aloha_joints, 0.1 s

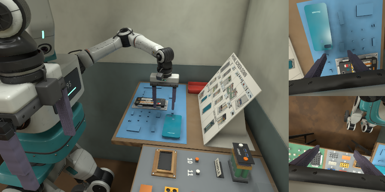R joints 10 134 22 108 -37 101 -151, 292 -330 285, 0 0 -100, 0 100 0, 128. L joints 114 44 -112 95 -74 84 -46, 485 238 51, 0 0 -100, -100 5 0, 78. Torso joints 248. Base. Camera 522 -582 568, -14 86 -49, 99 14 -3
[1.981, 0.769, -1.954, 1.665, -1.289, 1.463, -0.798, 0.61, 0.174, 2.341, 0.380, 1.886, -0.648, 1.761, -2.644, 1.00, 0.248, 0.000, 0.000, 0.000]

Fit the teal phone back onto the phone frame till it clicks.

[1.944, 0.647, -1.925, 1.578, -1.276, 1.448, -0.771, 0.76, 0.175, 2.341, 0.380, 1.886, -0.647, 1.762, -2.644, 1.00, 0.248, 0.000, 0.000, 0.000]
